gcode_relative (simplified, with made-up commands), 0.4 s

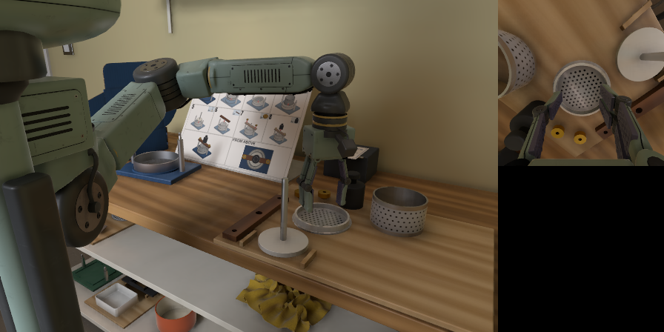R 596 -289 59, 0 0 -100, -65 76 0, 64. Base. Camera -60 -438 356, 85 41 -33, 43 -90 0

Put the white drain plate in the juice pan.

G91 G1 X0.2 Y-0.4 Z-5.7
